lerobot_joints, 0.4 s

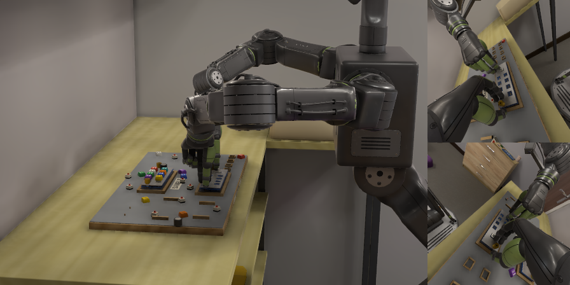R joints 99 42 -107 107 118 -48 -43, 406 -68 55, -1 -1 -100, -9 100 -1, 21, tips 15 29 124, 23 65 125, 6 65 125, -10 40 66, -21 40 59. L joints 101 46 -109 115 101 -41 -15, 407 72 55, 0 0 -100, -21 98 0, 22, tips 15 -29 124, 24 -65 125, 6 -65 125, -10 -40 66, -21 -39 60. Torso joints 343. Base. Camera 174 1693 581, 13 -96 -26, -99 -13 0
{"right_j1.pos": 99.1, "right_j2.pos": 42.0, "right_j3.pos": -107.2, "right_j4.pos": 107.2, "right_j5.pos": 118.4, "right_j6.pos": -48.1, "right_j7.pos": -43.0, "right_grip.pos": 22, "right_thumb_x.pos": 15.3, "right_thumb_y.pos": 28.9, "right_thumb_z.pos": 124.2, "right_index_x.pos": 23.3, "right_index_y.pos": 64.7, "right_index_z.pos": 125.4, "right_middle_x.pos": 6.1, "right_middle_y.pos": 64.6, "right_middle_z.pos": 125.0, "right_ring_x.pos": -9.8, "right_ring_y.pos": 40.1, "right_ring_z.pos": 65.9, "right_little_x.pos": -21.3, "right_little_y.pos": 39.6, "right_little_z.pos": 58.9, "left_j1.pos": 100.6, "left_j2.pos": 45.8, "left_j3.pos": -108.8, "left_j4.pos": 115.3, "left_j5.pos": 100.9, "left_j6.pos": -40.7, "left_j7.pos": -15.1, "left_grip.pos": 23, "left_thumb_x.pos": 15.0, "left_thumb_y.pos": -28.5, "left_thumb_z.pos": 124.3, "left_index_x.pos": 23.9, "left_index_y.pos": -65.2, "left_index_z.pos": 125.4, "left_middle_x.pos": 5.8, "left_middle_y.pos": -65.3, "left_middle_z.pos": 125.3, "left_ring_x.pos": -10.0, "left_ring_y.pos": -40.2, "left_ring_z.pos": 66.1, "left_little_x.pos": -21.4, "left_little_y.pos": -38.8, "left_little_z.pos": 59.6, "t1.pos": 342.9, "forward.pos": 0.0, "left.pos": 0.0, "turn_left.pos": 0.0}

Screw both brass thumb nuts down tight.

{"right_j1.pos": 93.0, "right_j2.pos": 34.5, "right_j3.pos": -99.7, "right_j4.pos": 94.2, "right_j5.pos": 127.9, "right_j6.pos": -69.4, "right_j7.pos": -75.1, "right_grip.pos": 22, "right_thumb_x.pos": 15.1, "right_thumb_y.pos": 29.0, "right_thumb_z.pos": 124.4, "right_index_x.pos": 23.5, "right_index_y.pos": 64.8, "right_index_z.pos": 125.7, "right_middle_x.pos": 6.0, "right_middle_y.pos": 64.8, "right_middle_z.pos": 125.1, "right_ring_x.pos": -9.8, "right_ring_y.pos": 40.1, "right_ring_z.pos": 66.0, "right_little_x.pos": -21.3, "right_little_y.pos": 38.6, "right_little_z.pos": 59.9, "left_j1.pos": 104.0, "left_j2.pos": 45.2, "left_j3.pos": -112.6, "left_j4.pos": 125.7, "left_j5.pos": 66.1, "left_j6.pos": -43.9, "left_j7.pos": 43.0, "left_grip.pos": 23, "left_thumb_x.pos": 14.8, "left_thumb_y.pos": -28.1, "left_thumb_z.pos": 124.3, "left_index_x.pos": 23.9, "left_index_y.pos": -65.2, "left_index_z.pos": 125.5, "left_middle_x.pos": 5.8, "left_middle_y.pos": -66.1, "left_middle_z.pos": 125.5, "left_ring_x.pos": -10.0, "left_ring_y.pos": -40.2, "left_ring_z.pos": 66.2, "left_little_x.pos": -21.2, "left_little_y.pos": -38.8, "left_little_z.pos": 59.6, "t1.pos": 343.6, "forward.pos": -0.1, "left.pos": -0.2, "turn_left.pos": 0.0}
